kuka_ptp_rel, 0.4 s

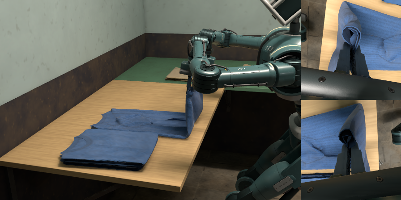R joints 90 32 -77 115 84 -100 -7, 416 -89 999, 19 0 -98, -98 3 -19, 4. L joints 89 28 -77 110 83 -101 -11, 428 73 999, 18 1 -98, 98 -2 18, 6. Torso joints 363. Base. Camera 203 1577 1489, 24 -91 -33, -97 -25 -3

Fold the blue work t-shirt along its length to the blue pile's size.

R: PTP_REL {A1 0.06, A2 0.04, A3 0.05, A4 0.23, A5 0.04, A6 -0.06, A7 0.19}
R: GRIP(1.6)
L: PTP_REL {A1 0.05, A2 0.04, A3 0.05, A4 0.24, A5 0.04, A6 -0.06, A7 0.20}
L: GRIP(7.1)
SET_base({forward 104.7, left -3.0, turn_left -0.01})
